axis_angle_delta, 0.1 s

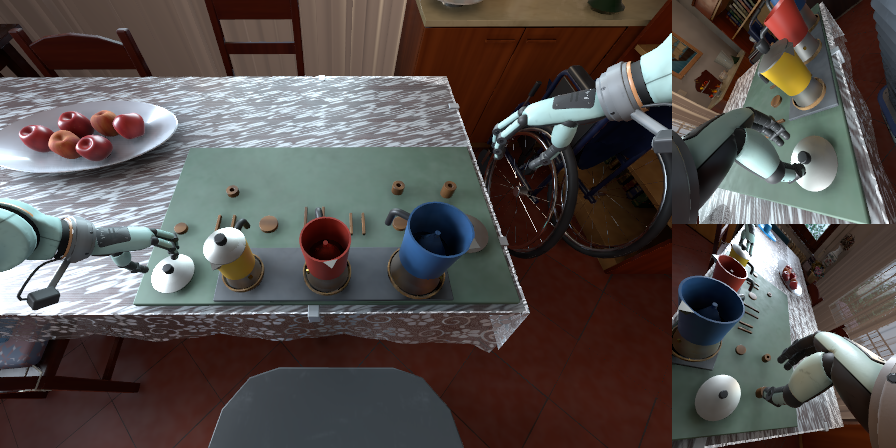R 469 -277 998, -1 0 -100, 49 87 0, 37, tips 13 14 104, 18 65 105, 3 64 105. L 366 322 842, 0 0 -100, -57 82 0, 38, tips 13 -14 104, 17 -65 105, 3 -64 105. Head 0 49. Camera 152 0 1319, 52 0 -85, 0 -100 0

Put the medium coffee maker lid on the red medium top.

right position: 0.0 0.0 0.0; gripper: 3.7; thumb: 0.0 0.0 0.0; index: 0.0 0.0 0.0; middle: 0.0 0.0 0.0
left position: 0.0 0.0 -0.3; gripper: 3.6; thumb: 0.0 -0.2 0.0; index: 0.0 0.2 0.0; middle: 0.0 0.2 0.0
